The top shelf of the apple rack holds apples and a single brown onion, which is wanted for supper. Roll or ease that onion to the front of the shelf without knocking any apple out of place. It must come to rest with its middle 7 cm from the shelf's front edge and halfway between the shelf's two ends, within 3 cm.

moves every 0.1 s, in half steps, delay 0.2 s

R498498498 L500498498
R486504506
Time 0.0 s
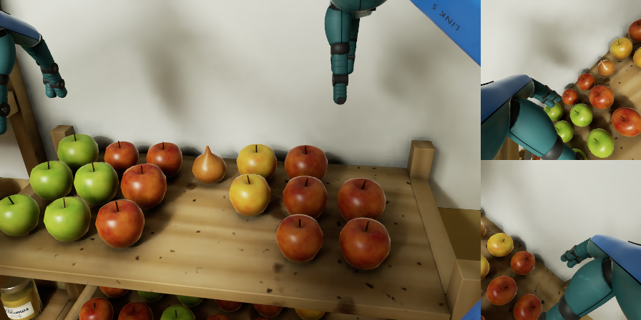C529 R528544383500600500519500598096t515488623i521606624m504606625e570543308 L430546375500600500481500402096t515512623i521394624m504394625e347529340

R463516521
R443526536500498500500
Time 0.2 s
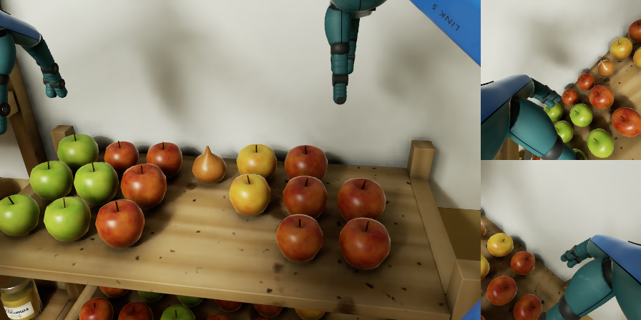C529 R528544384500600500519500598096t515488623i521606624m504606625e570543308 L430546375500600500481500402096t515512623i521394624m504394625e347529341

R428534545 L496498498
R422538549500498500500
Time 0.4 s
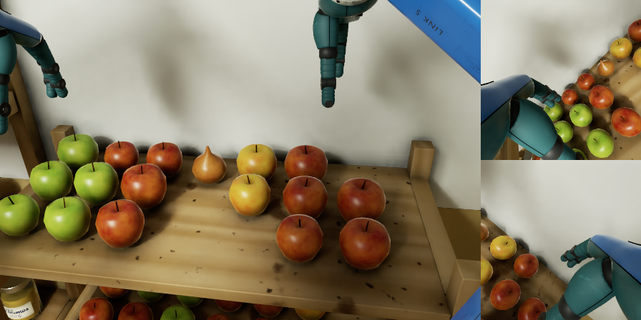C529 R524547386500600500519500598096t515488623i521606624m504606625e568543311 L430546374500600500481500402096t515512623i521394624m504394625e347529341

R420542549
R422542547502498500500
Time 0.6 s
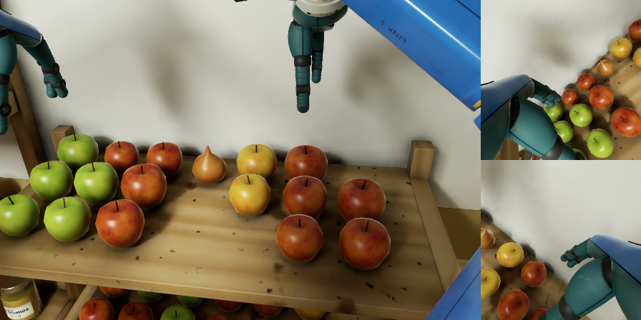C529 R516551392500600499518501598096t515488623i521606624m504606625e565544316 L430546375500600500481500402096t515512623i521394624m504394625e347529341

R424542545
R426544543502498500500
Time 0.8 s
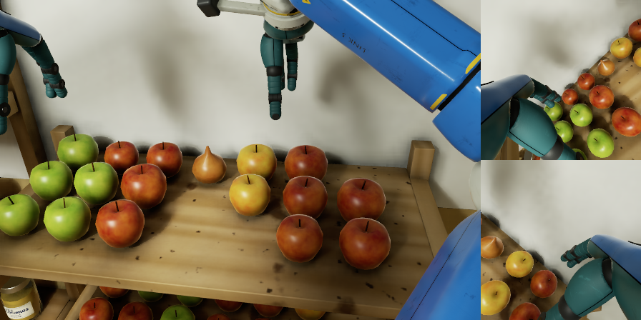C529 R508556398500600499518501598096t515488623i521606624m504606625e560545322 L430547375500600500481500402096t515512623i521394624m504394625e347529340

R428546543502496500500
R432550544
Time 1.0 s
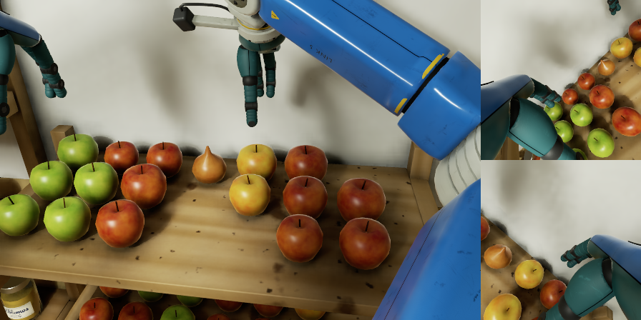C529 R500560403500600500517500598096t515488623i521606624m504606625e554547327 L429546375500600500481500402096t515512623i521394624m504394625e347529340

R432554544500498500500
R437556540
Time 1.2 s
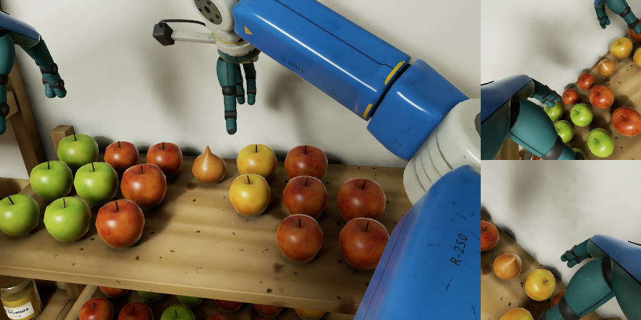C529 R492565408500600500516500599096t515488623i521606624m504606625e549548332 L429546375500600500481500402096t515512623i521394624m504394625e347529340

R445554534502498500500e455532526
R461548525
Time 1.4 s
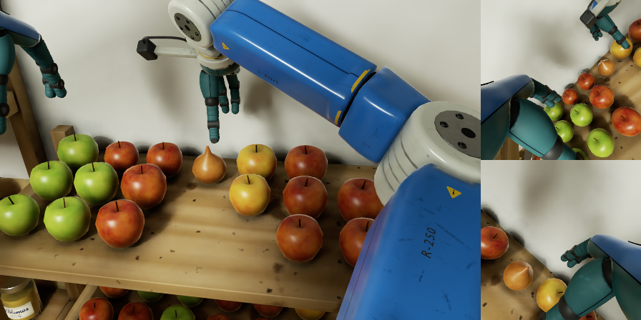C529 R485572413500600499515501599096t515488623i521606624m504606625e543550336 L429546375500600500481500402096t515512623i521394624m504394625e347529340

R476538513
R488522506
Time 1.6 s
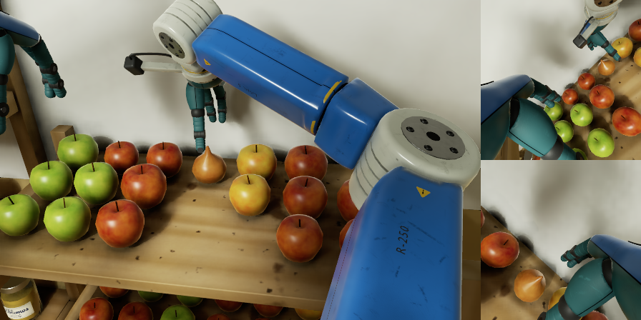C529 R479578416500600499515501599096t515488623i521606624m504606625e538553339 L429546375500600500481500402096t515512623i521394624m504394625e347528340

hold
R502498496
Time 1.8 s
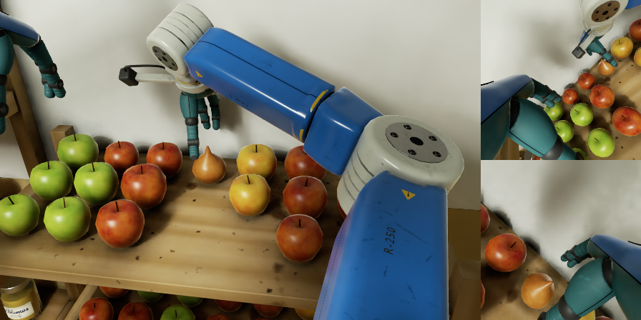C529 R477582418500600500515500599096t515488623i521606624m504606625e535555340 L429547375500600500481500402096t515512623i521394624m504394625e347528340

hold
hold
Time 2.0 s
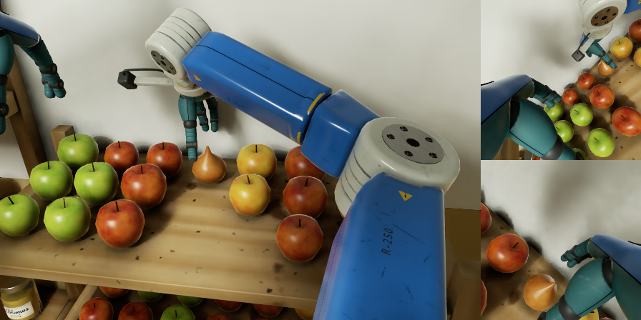C529 R477582418500600500515500599096t515488623i521606624m504606625e535556340 L429547375500600500481500402096t515512623i521394624m504394625e347528340

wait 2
R504496494
R504494494
hold
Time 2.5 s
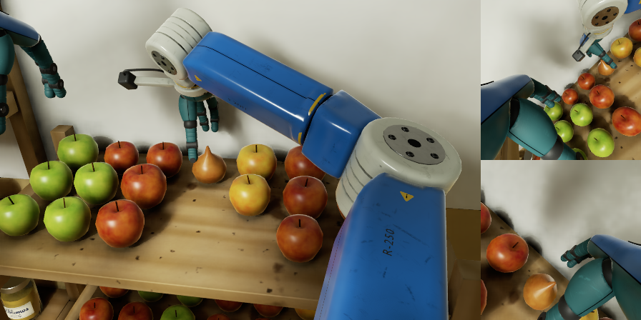C529 R477582418500600500515500599096t515488623i521606624m504606625e535556340 L429547375500600500481500402096t515512623i521394624m504394625e347528340

R502496496
hold
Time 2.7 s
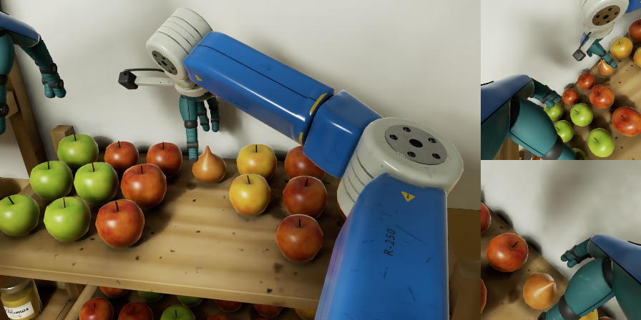C529 R477582418500600500515500599096t515488623i521606624m504606625e535556340 L429547375500600500481500402096t515512623i521394624m504394625e347528340

R502500496500498500500
R500518496500494500500
R500540496500490500500
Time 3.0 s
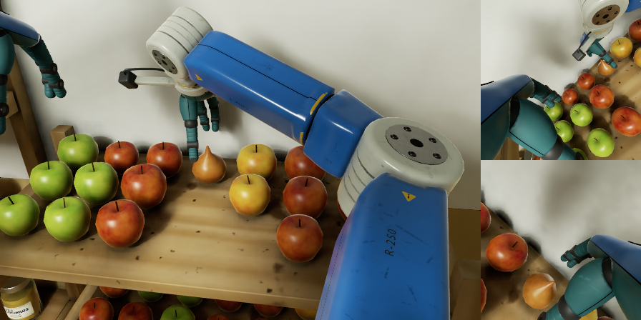C529 R477582418500600500515500599096t515488623i521606624m504606625e535556340 L429546375500600500481500402096t515512623i521394624m504394625e347528340

R502550494
R502546492
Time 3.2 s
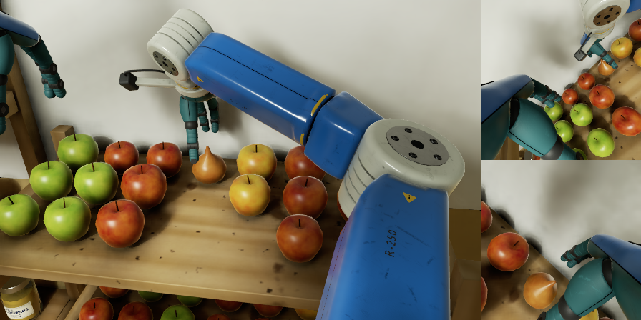C529 R477583418500600500513500599096t515488623i521606624m504606625e536557340 L429546375500600500481500402096t515512623i521394624m504394625e347528340

R500532488
R501516480
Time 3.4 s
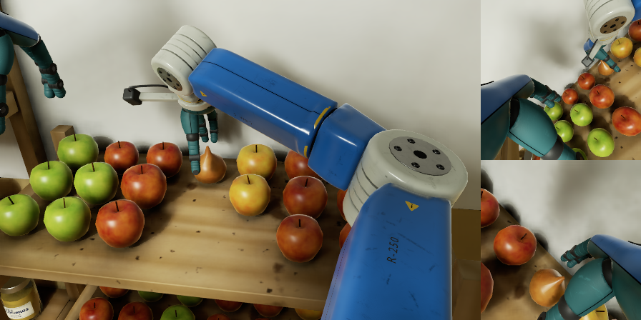C529 R477589418500600500510500600096t515488623i521606624m504606625e537560340 L429546375500600500481500402096t515512623i521394624m504394625e347528340

R501504470
R499498462
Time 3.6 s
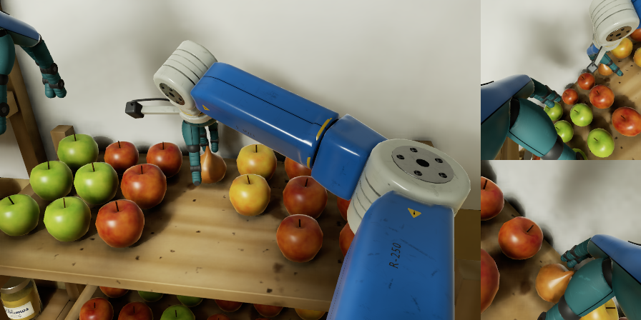C529 R477593417500600500510500600096t515488623i521606624m504606625e538562339 L429547375500600500481500402096t515512623i521394624m504394625e347528340

R498498450500498500500e518508493
R498496440e526510487
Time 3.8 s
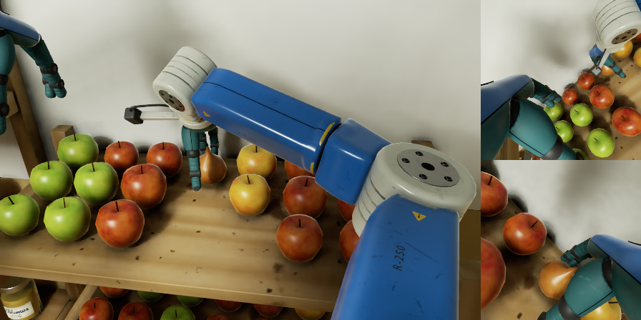C529 R477594414500600500510500600096t515488623i521606624m504606625e540562338 L429547375500600500481500402096t515512623i521394624m504394625e347528340

R498498430500496500500e529512483
R499496424
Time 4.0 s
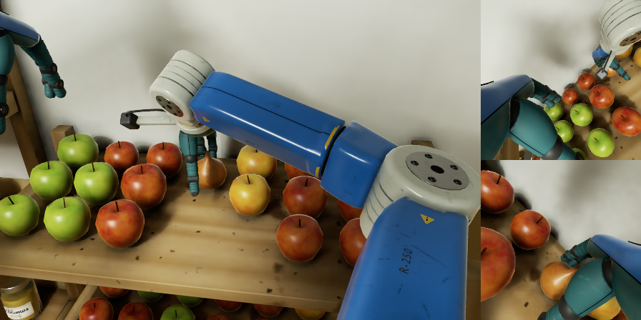C529 R476594410500600500509500600096t515488623i521606624m504607625e542563337 L429547375500600500481500402096t515512623i521394624m504394625e347529340

R499498420498496500500
R501496422498494500500
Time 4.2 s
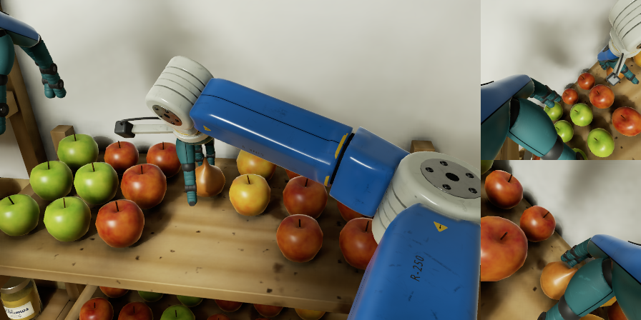C529 R476594403500600501508499600096t515488623i521606624m504607625e545564336 L429547375500600500481500402096t515512623i521394624m504394625e347529340

R501496422498492500500
R503498422498490500500
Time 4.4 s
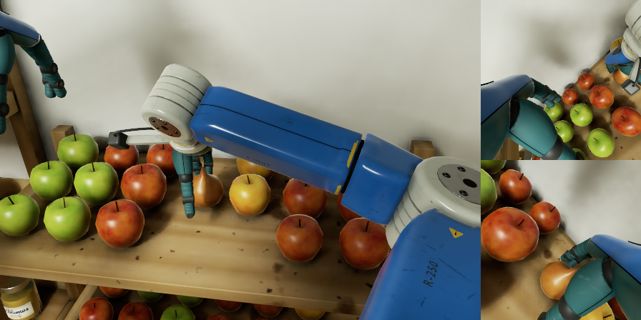C529 R475594395500600501507499600096t515488623i521606624m504607625e548564334 L429546375500600500481500402096t515512623i521394624m504394625e347529340

R505498420498490500500
R507498422500488500500
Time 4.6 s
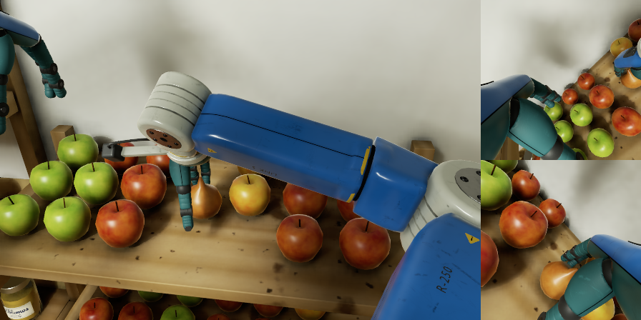C529 R475594387500600501504499600096t515488623i521606624m504607625e551564332 L429546375500600500481500402096t515512623i521394624m504394625e347529340

R506498430500488500500
R506498442498490500500
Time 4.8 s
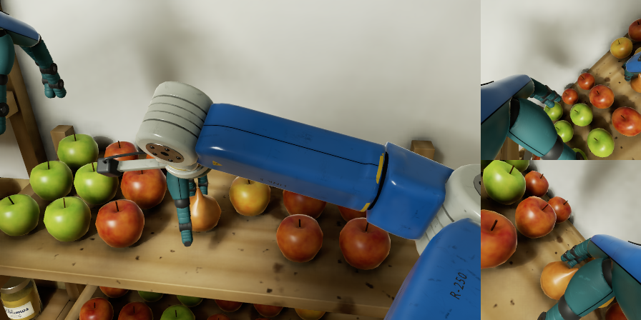C529 R476594379500600500500500600096t515488623i521606624m504607625e554564329 L429547375500600500481500402096t515512623i521394624m504394625e347529340

R506496456498492500500
R503498470
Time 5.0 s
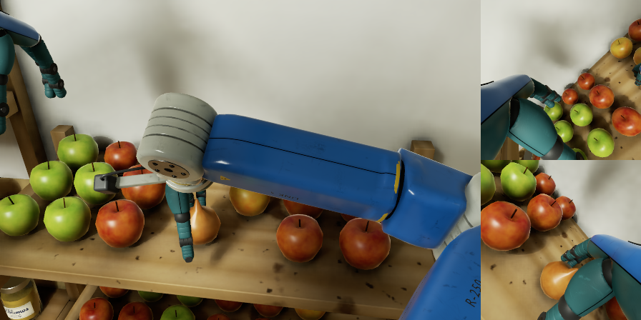C529 R476594371500600501496499600096t515488623i521606624m504607625e557564327 L429546375500600500481500402096t515512623i521394624m504394625e347529340

R503498482
R500498492498498500500
